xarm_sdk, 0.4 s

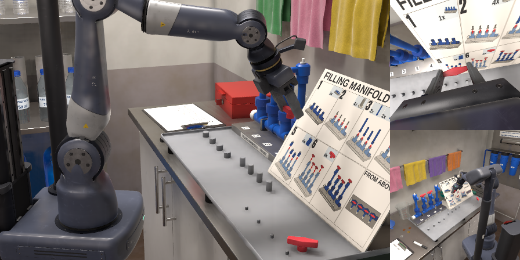R 542 89 236, 44 24 -87, 49 -87 0, 57. Base. Camera 473 -1126 580, -12 94 -31, 99 13 -1
arm.set_servo_cartesian([542.2, 88.6, 235.8, 179.7, -29.8, 29.3])
arm.set_gripper_position(439)
base.move(0.0, 0.0, 0.0)

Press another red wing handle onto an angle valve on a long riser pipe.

arm.set_servo_cartesian([519.9, 173.6, 281.9, 180.1, -29.9, 25.8])
arm.set_gripper_position(362)
